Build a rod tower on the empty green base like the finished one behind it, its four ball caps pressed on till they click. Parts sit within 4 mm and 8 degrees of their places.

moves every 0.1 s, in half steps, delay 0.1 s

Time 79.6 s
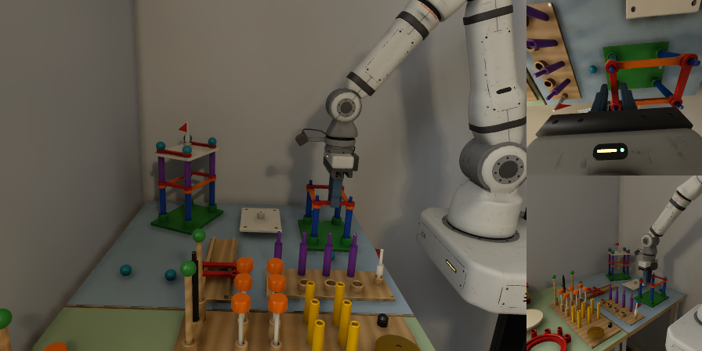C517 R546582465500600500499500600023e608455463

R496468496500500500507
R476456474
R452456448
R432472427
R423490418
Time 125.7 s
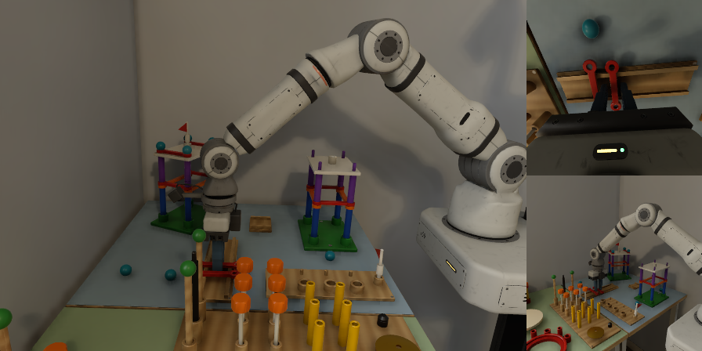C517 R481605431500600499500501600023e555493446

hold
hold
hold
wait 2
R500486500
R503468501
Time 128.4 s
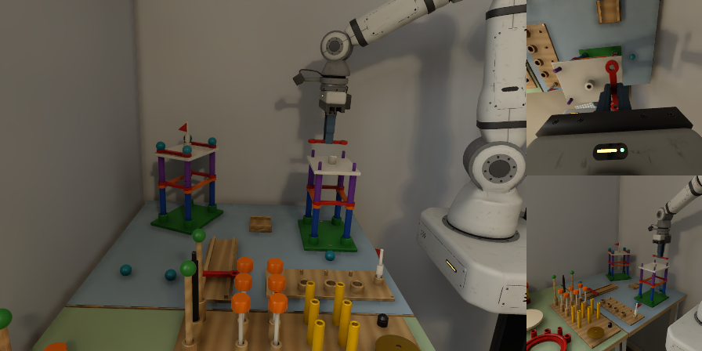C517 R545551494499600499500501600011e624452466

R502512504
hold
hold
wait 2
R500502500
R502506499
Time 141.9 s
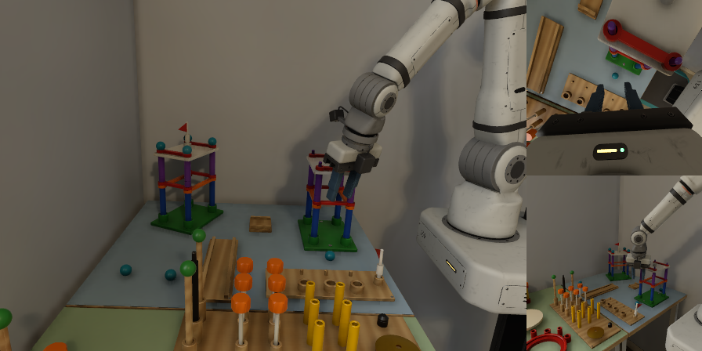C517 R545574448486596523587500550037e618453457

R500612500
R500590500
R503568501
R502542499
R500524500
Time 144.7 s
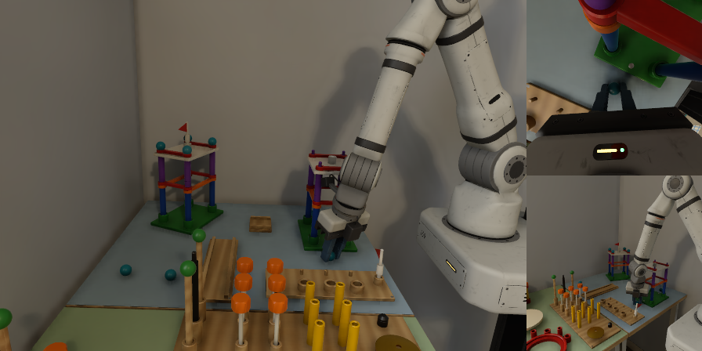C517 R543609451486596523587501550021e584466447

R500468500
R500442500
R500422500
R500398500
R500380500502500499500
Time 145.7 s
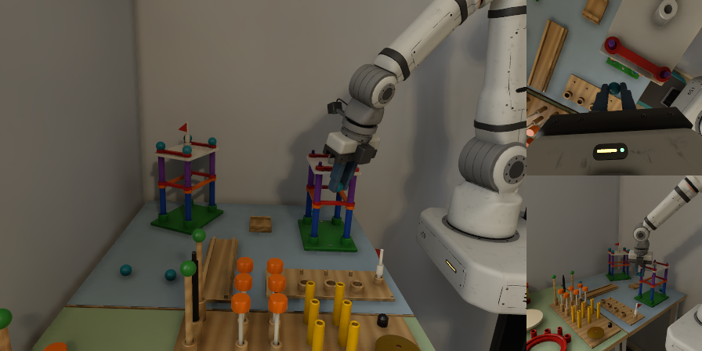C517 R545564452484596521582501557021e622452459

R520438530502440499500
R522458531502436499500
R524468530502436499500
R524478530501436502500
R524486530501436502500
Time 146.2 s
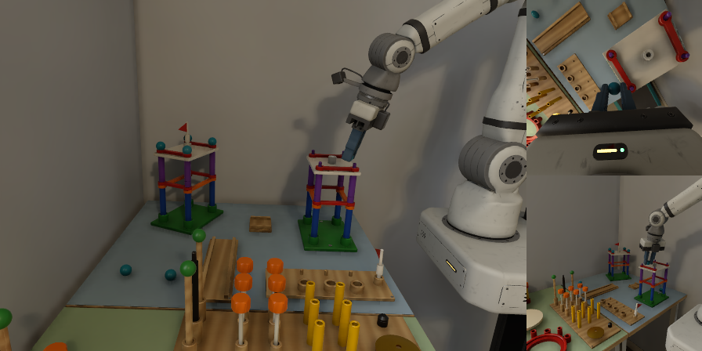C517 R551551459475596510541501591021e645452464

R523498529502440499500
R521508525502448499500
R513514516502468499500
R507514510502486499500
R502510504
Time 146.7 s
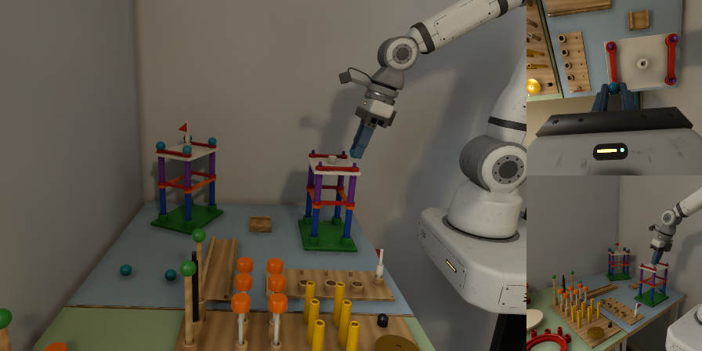C517 R556552465472596500501501600021e654454462

hold
hold
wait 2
R500502500
R502506499
R502510499
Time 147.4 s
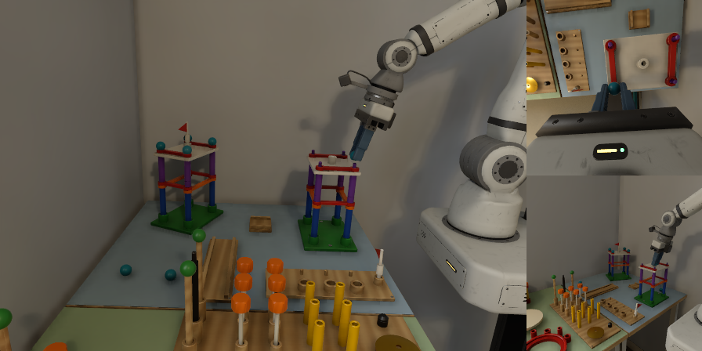C517 R556553465473596500500500600021e654453462

R502512499498498501500
R500512500
R501510502500500500500
R500510500
R500510500
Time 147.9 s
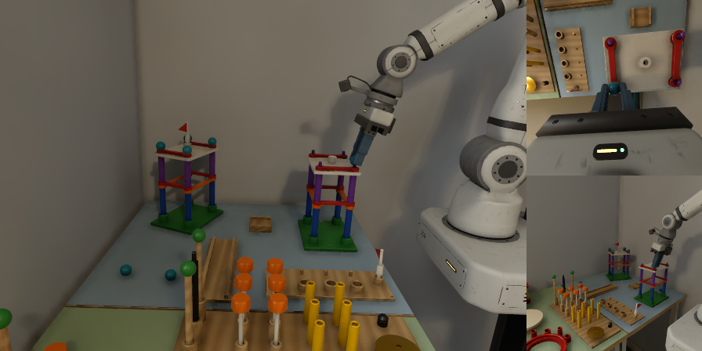C517 R556556465472596499500501600021e652453462

R500508500
R500506500
hold
hold
R500508500
R500514500
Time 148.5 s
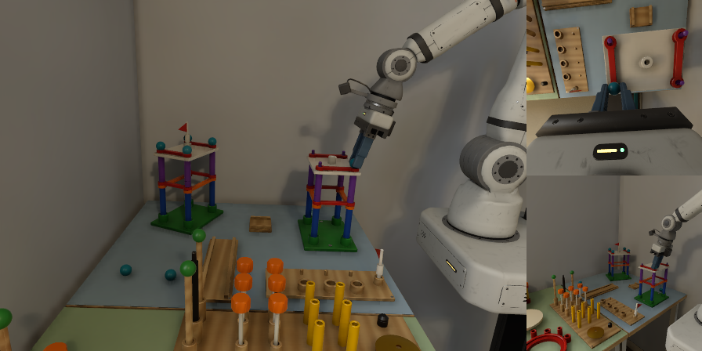C517 R556557465472596499500500600021e651453462

R500520500
R500524500
hold
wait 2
R502512499
R502504499
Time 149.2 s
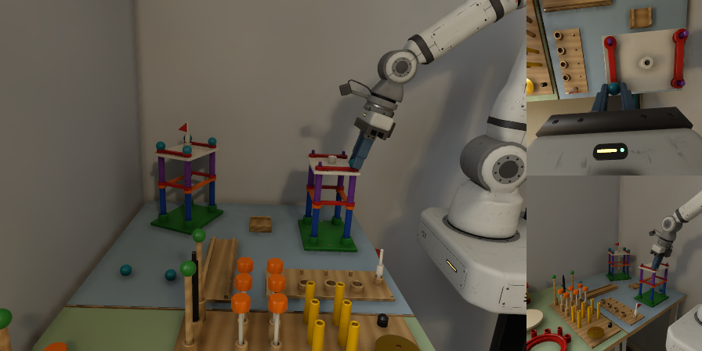C517 R556558465471596500500500600021e651453462

R502502499
R502502499499500498516
hold
hold
hold
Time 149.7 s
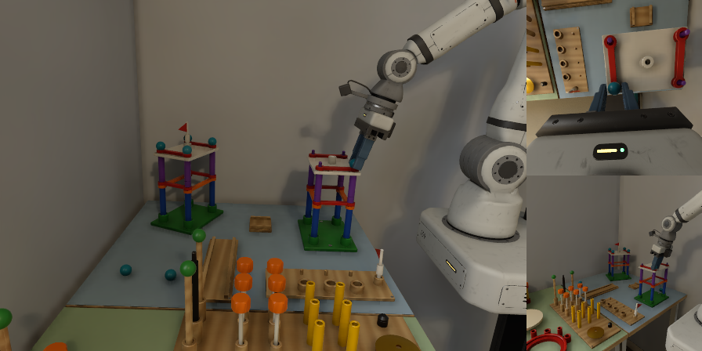C517 R556558465472596499500501600032e651453462

hold
hold
R498480501
R498460501
R500446500
R499448507500496500500
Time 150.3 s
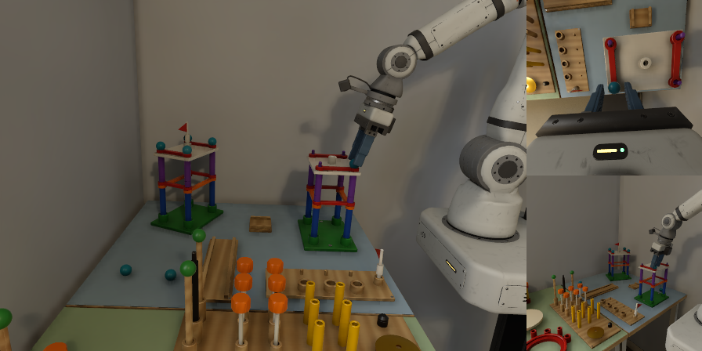C517 R556554465472596499500501600037e653453462

R488468539503476496500
R476490577504452494500
R467502599504440491500
R466508602505436493500
R471516602505434493500
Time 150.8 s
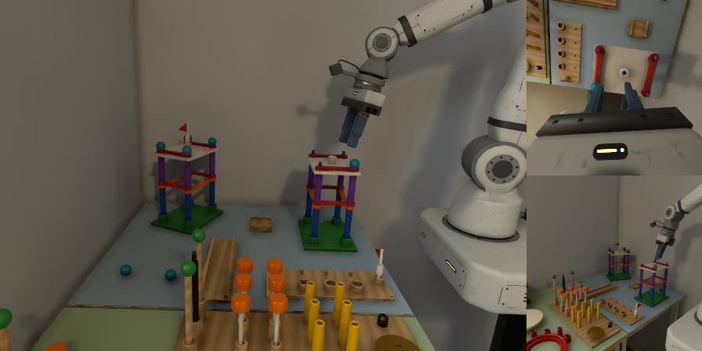C517 R552547478476597494472500596037e647452459

R471528602507432492500
R469540603507432492500
R471558598505436493500
R473578589505444493500
R480600566504460496500
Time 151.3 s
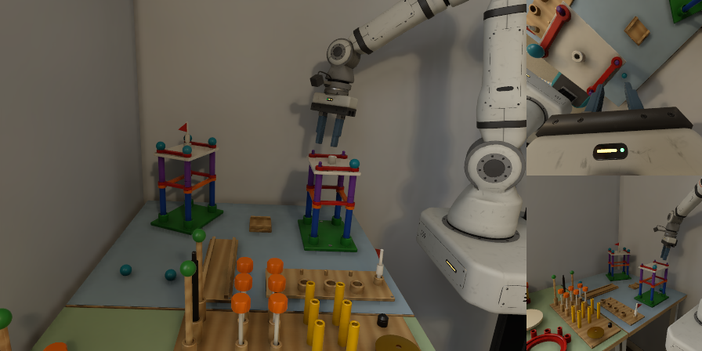C517 R544555504488598487424499565037e621453471

R489620537504480498500
R497632513
R504502500496498500500
R499506503
hold
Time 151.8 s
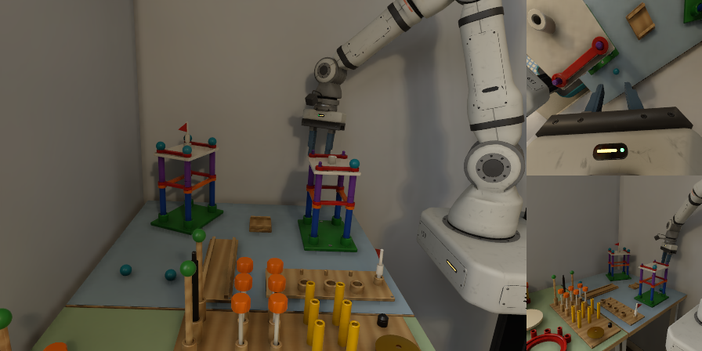C517 R542565512493599487414500552037e611455478

hold
hold
R499516498497514504500
R500532496496530504500
R504550498494542505500
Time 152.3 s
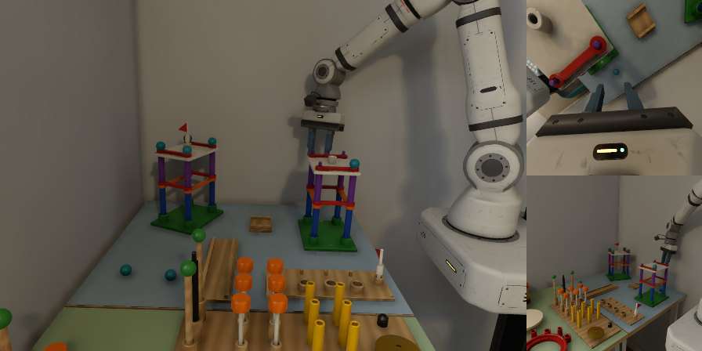C517 R542567512491599486416500554037e610456478

R502562504494546505500
R504568507496536504500
R503570510497520504500
R503570510
R502570508500502500500
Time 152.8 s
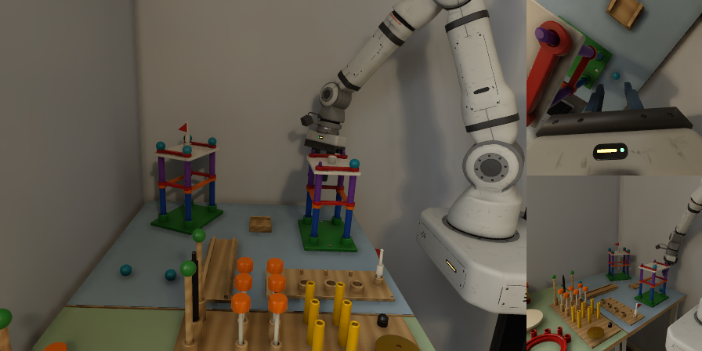C517 R542582513483598486437500578037e604458484

R500568504
R498562501
R497544499
R499526498
R499510498
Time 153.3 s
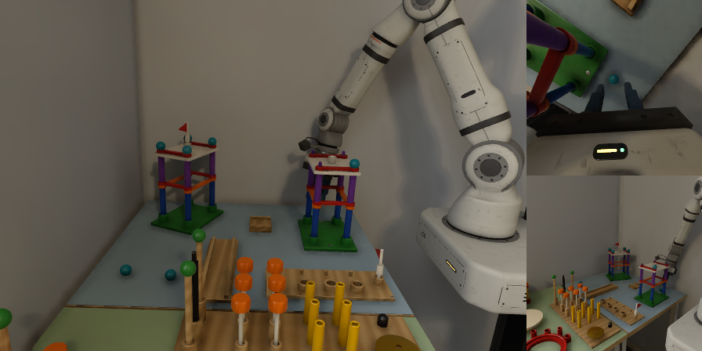C517 R542599514483598486438501578037e594465492

hold
hold
hold
hold
R498512496
R496526496
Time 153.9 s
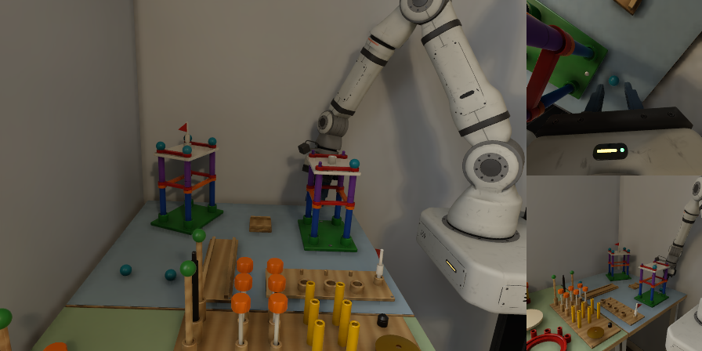C517 R542600514483598486438500578037e593465492

R493538495
R493540495502500499500
R496530496
R496518497
hold
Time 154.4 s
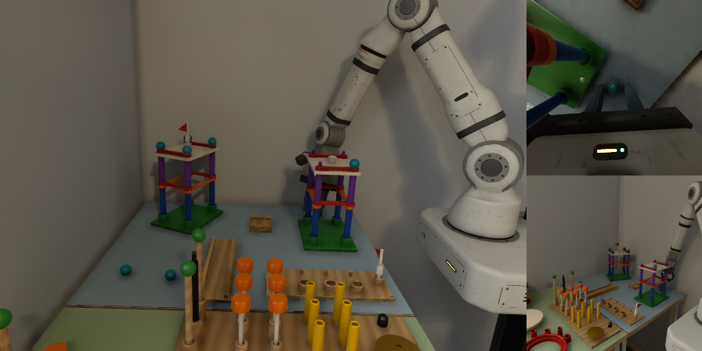C517 R540608512484598487438500578037e587470495

R500502500
hold
R502500499500500500463
hold
R500500500
hold
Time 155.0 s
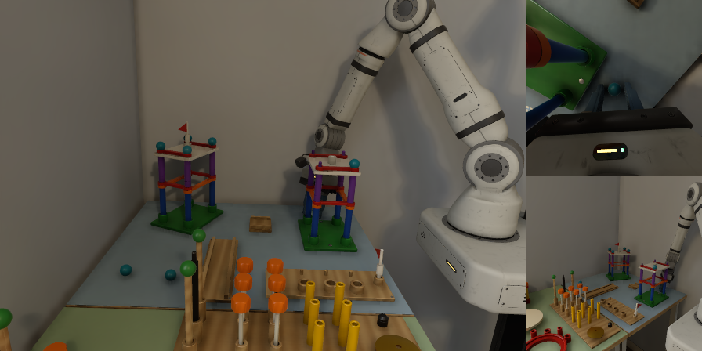C517 R540609512484598487438500578032e586470495

hold
hold
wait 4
R503486501
R504468504
R507444505
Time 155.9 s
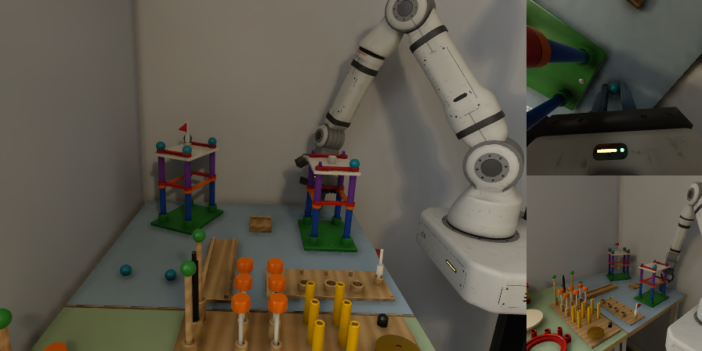C517 R540608512484598487438500578021e586470495

R508428507
R507414505
R504408504
R503406501
R500406500
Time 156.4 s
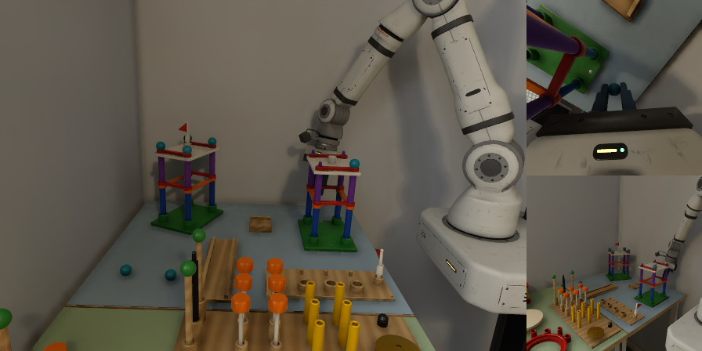C517 R542590514483598487438500578021e600461487

R501406497498506501500
R501406497498514501500
R505408493500528500500
R507410487500542500500
R514414475500552500500
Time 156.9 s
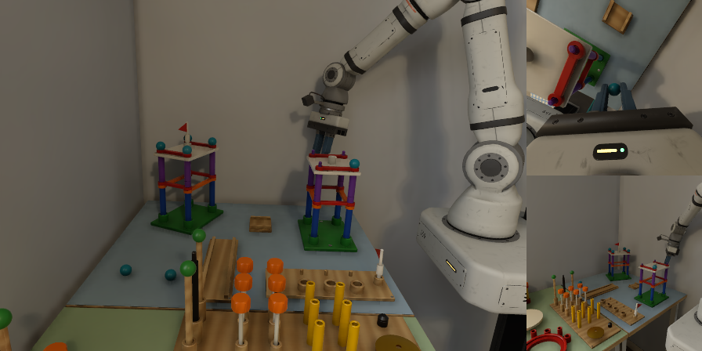C517 R543565513482598488446500584021e615454476

R524424463500558500500
R537444448500556500500
R546468439500550500500
R544496440498536501500
R536516451497520499500
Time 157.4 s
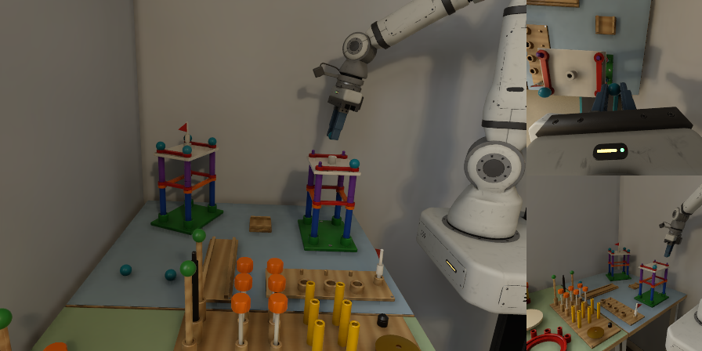C517 R550549502478598499490499600021e635451462

R521522471499508498500
R510518488
R503510496
hold
hold
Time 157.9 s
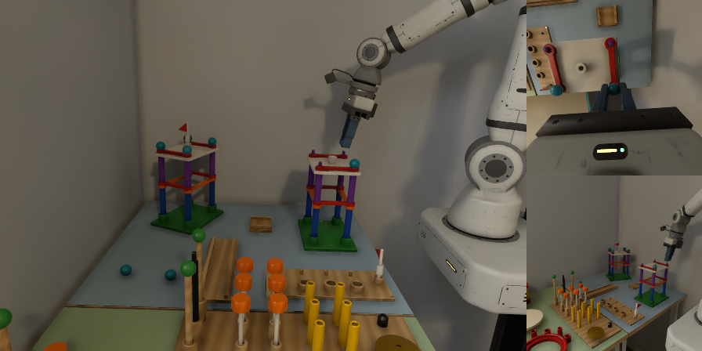C517 R556553495479598500500500600021e641452459

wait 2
R500502500
R500508500
R499512498
R499510498
R500510500
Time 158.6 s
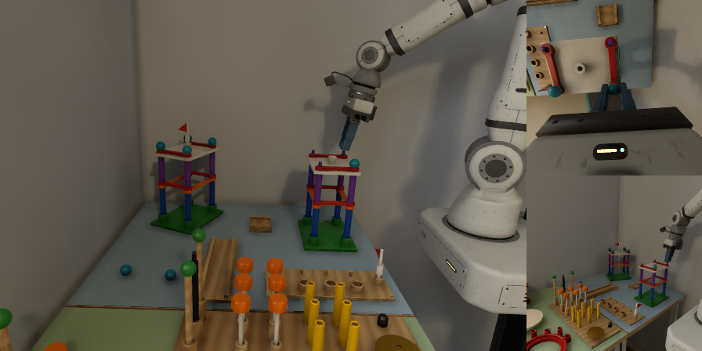C517 R555554495479598500500500600021e640452460

R501510502
R500510500
R500510500
R500508500
R500506500
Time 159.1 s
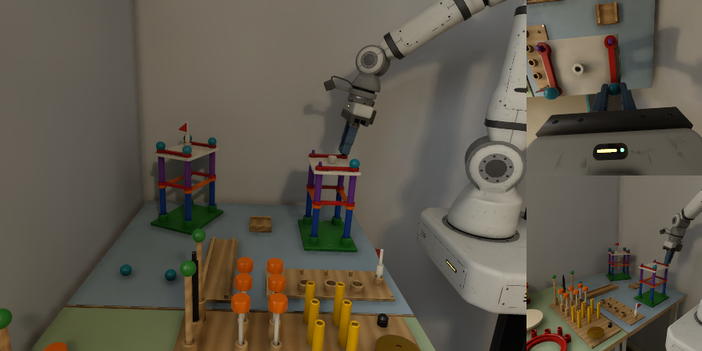C517 R555557495479598500500500600021e639452460

hold
R500502500
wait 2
R500506500
R500512500
R500518500
R500522500
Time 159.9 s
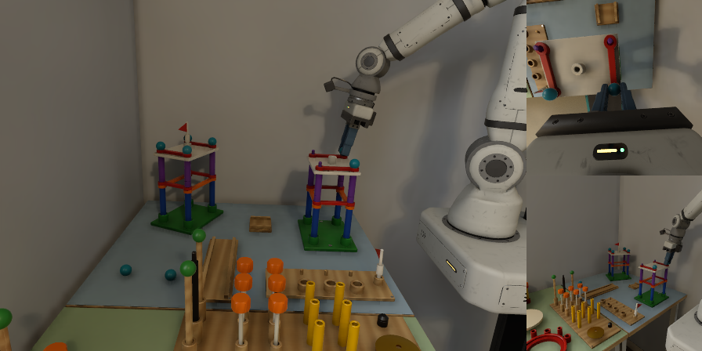C517 R555557495478598500500500600021e638452461

hold
hold
hold
R500510500
R500504500
R500502500
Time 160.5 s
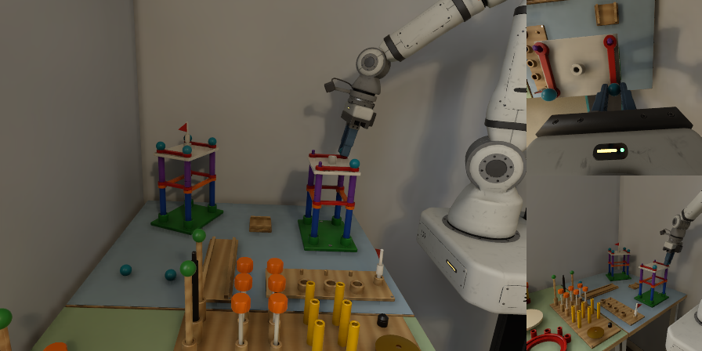C517 R555558495478598500500500600021e638452461

R502502499499500498516
hold
hold
hold
hold
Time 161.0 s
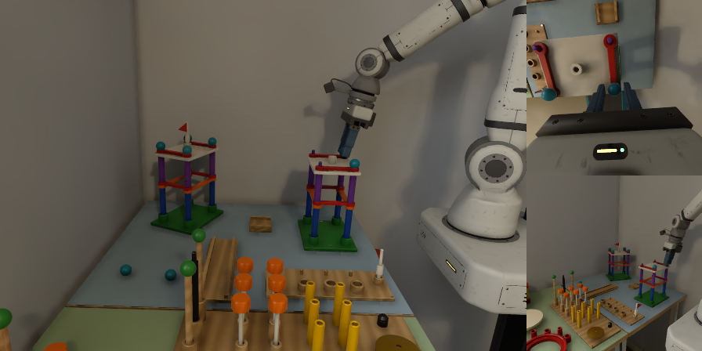C517 R555558495479598500500500600037e638452461

hold
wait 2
R500482500
R500464500
R500458500
R489466492
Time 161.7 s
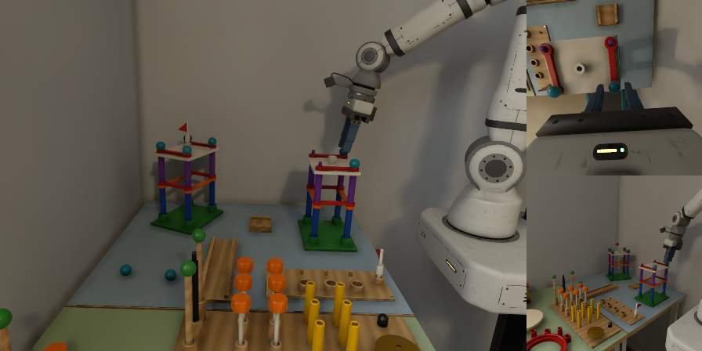C517 R555553495479598500500500600037e640452460

R435490454498500496500
R378514413499500494500
R364532403500500491500
R384538415501500493500
R402540426500500496500
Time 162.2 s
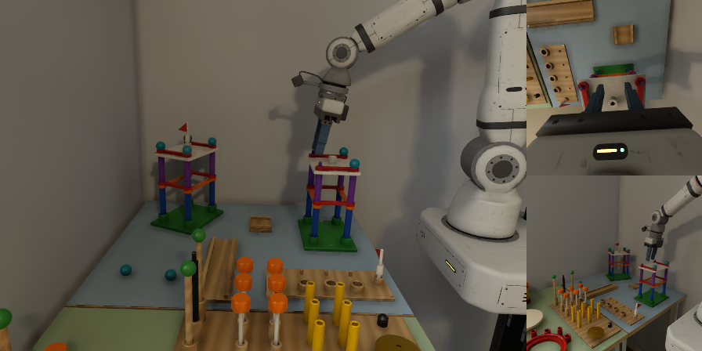C517 R534554479484599500500500600037e626452464

R402544429498500496500
R402546429497500495500
R402548429499500494500
R404550429500500496500
R404552429500500496500
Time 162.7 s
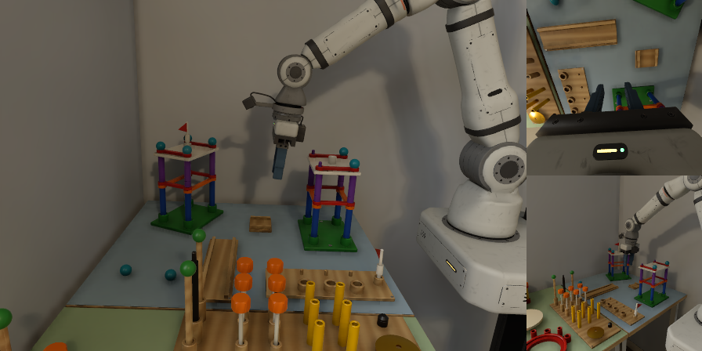C517 R509566461490599500500500600037e597459463

R405552431498500496500
R405552431500500496500
R406554433500500496500
R407556435499500494500
R407558435497500495500
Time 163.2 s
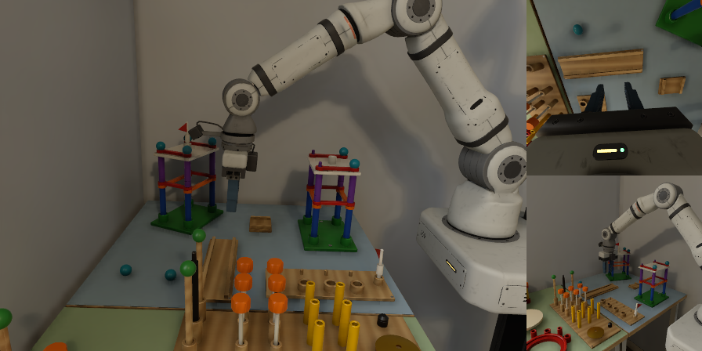C517 R484579444495600500500500600037e571474455

R409560434500500496500
R415560437500500496500
R420560444
R436554456499500498500
R454544467
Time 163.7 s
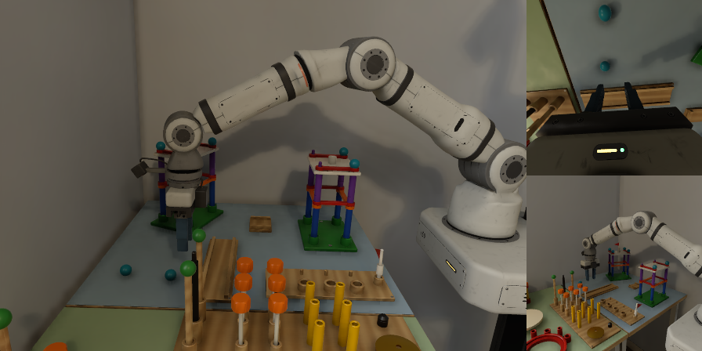C517 R462594428500600500500500600037e549501446

R473530482
R487520493
R495508498
hold
R500500500
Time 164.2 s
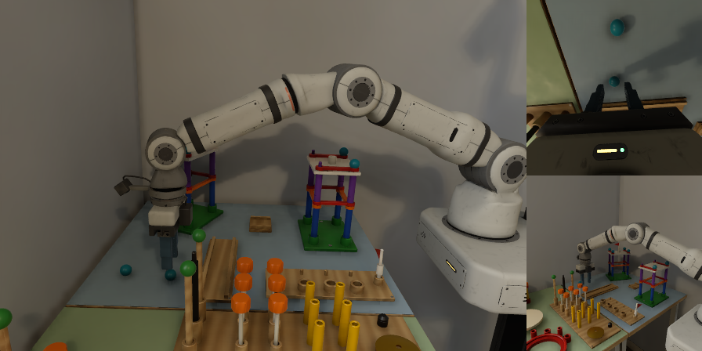C517 R457600424500600500500500600037e544513443

hold
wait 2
R501512502
R501526502499500498500
R501536502
R500536500
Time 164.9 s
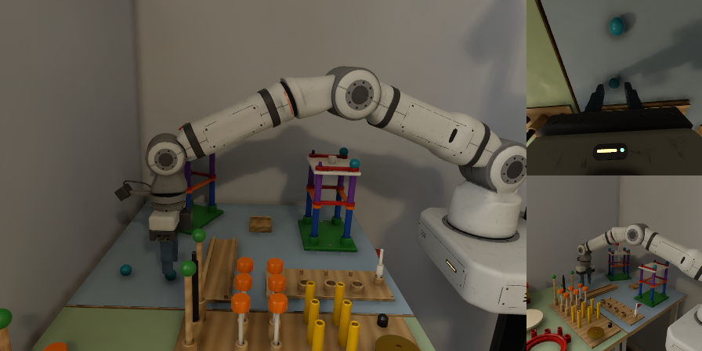C517 R457604424501600499500501600037e543515443

R502528499
R502518499
R500508500
hold
hold
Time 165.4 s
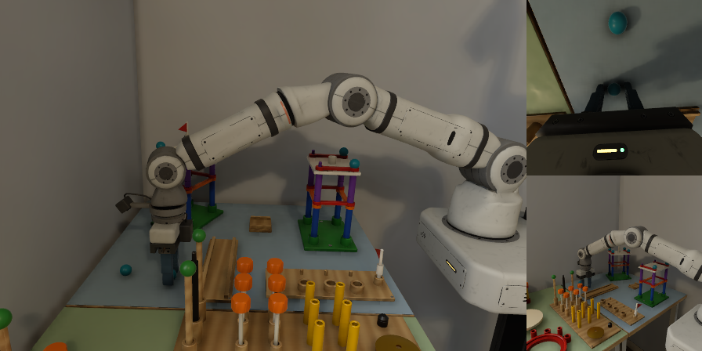C517 R457609424501600499500501600037e542518443

R500498500500500500463
hold
hold
hold
hold
hold
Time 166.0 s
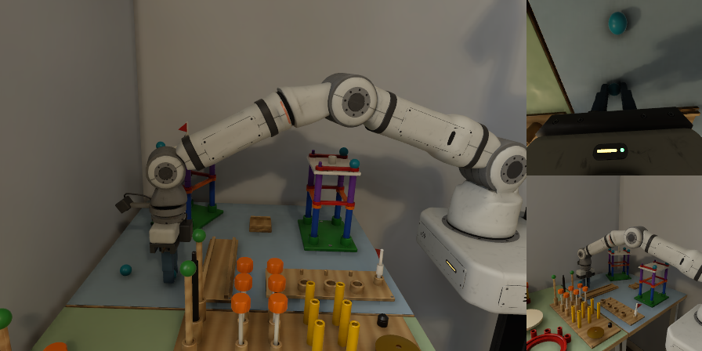C517 R457609424501600499500501600022e542518443

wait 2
R500486500
R504470503
R519452511
R539440521
R563428531
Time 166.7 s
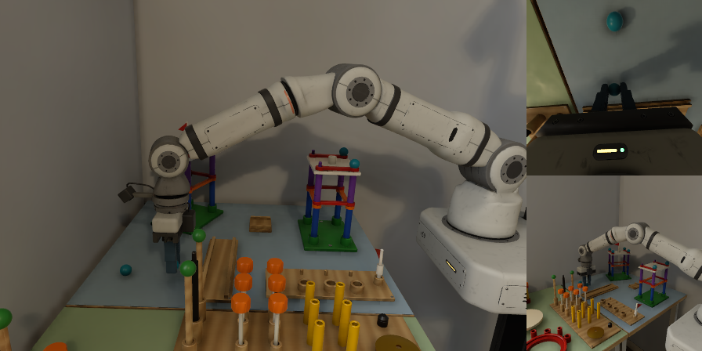C517 R460602426501600499500501600022e543513443

R580422538
R588422546500500500500
R590424546
R592428550
R594428549
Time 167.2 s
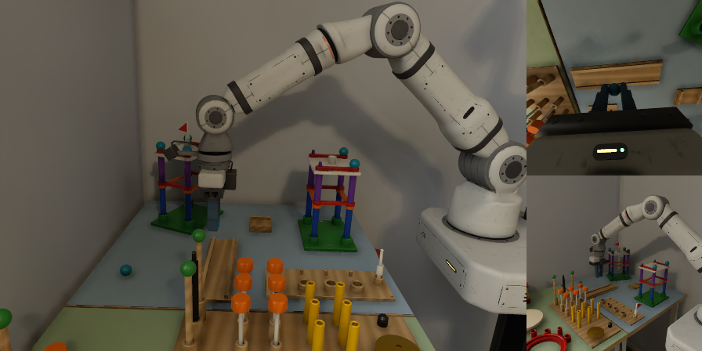C517 R480583436500600499500501600022e560485450

R594430549
R596432548
R597434550
R597436550
R598438552
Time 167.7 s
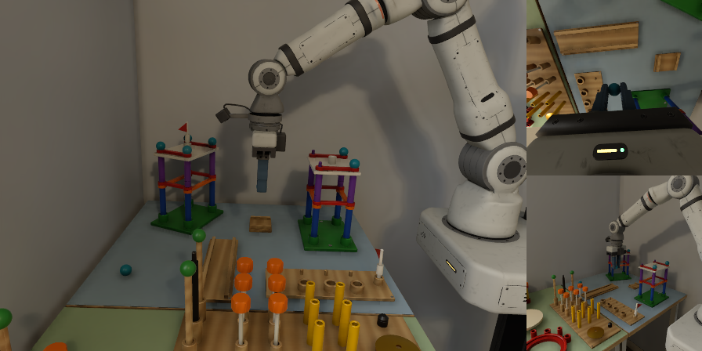C517 R505566449500600499500501600022e584465457

R598440552
R596446553
R591456548
R576470540
R558484531
